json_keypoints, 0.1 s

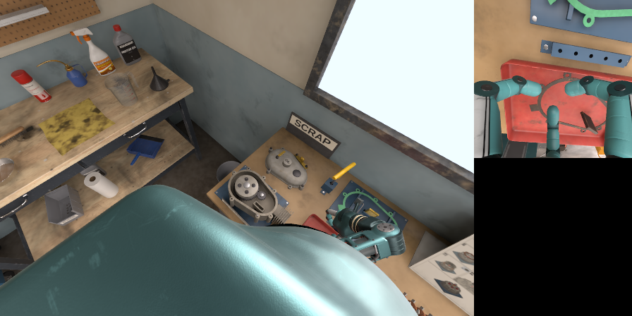R 453 -111 81, 2 -3 -100, -34 -94 2, 37, tips 0 -27 136, 24 14 136, -23 13 136. Base. Camera 78 48 864, 36 37 -86, 72 -69 0
{"arm": {"points": [450.7, -107.8, 200.6, 462.2, -83.8, 80.1, 442.8, -137.8, 81.1], "thumb": [0.0, -27.1, 135.9], "index": [23.7, 13.7, 136.3], "middle": [-23.0, 13.3, 135.9]}, "base": [0.0, 0.0, 0.000]}

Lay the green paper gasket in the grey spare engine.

{"arm": {"points": [462.2, -112.0, 201.7, 473.0, -87.1, 81.4, 455.9, -141.5, 82.1], "thumb": [0.0, -27.0, 135.9], "index": [23.1, 13.4, 136.1], "middle": [-23.2, 13.5, 136.0]}}
